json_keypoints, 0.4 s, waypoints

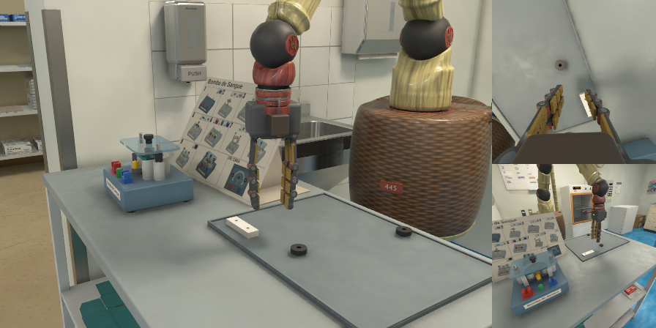R 660 -66 101, 0 -1 -100, 77 -64 0, 48. Camera 1337 393 401, -76 -58 -28, -61 79 0
{"arm": {"points": [660.2, -65.5, 221.2, 633.8, -44.8, 101.0, 686.2, -88.0, 101.3]}}

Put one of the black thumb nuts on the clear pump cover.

{"arm": {"points": [670.0, 5.3, 187.6, 640.4, 21.8, 67.6, 699.4, -11.8, 67.6]}}
